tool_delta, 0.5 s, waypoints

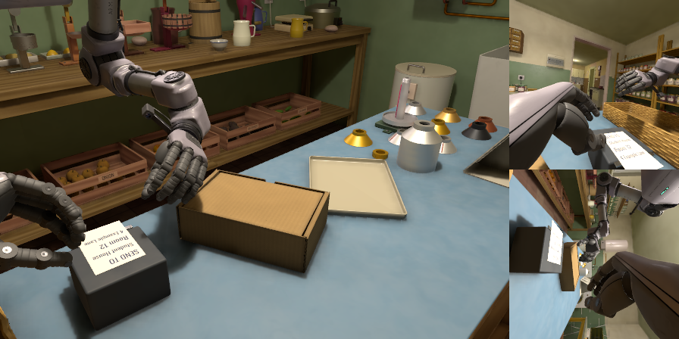R -213 284 351, 83 56 9, 9 -28 96, 10, tips 15 34 124, 22 59 125, 5 59 125, -12 60 121, -31 61 109. L -166 330 556, -41 54 -73, -55 49 67, 32, tips 15 -23 124, 23 -70 126, 5 -71 125, -13 -71 121, -33 -72 110. Base. Camera 471, 0 46 89, 100 0 0

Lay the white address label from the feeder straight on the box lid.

R500500500500500500500t500500500i500500501m500500500r500500500l500500500 L530596522528480531488t500497500i500503500m500504500r500504500l501503500
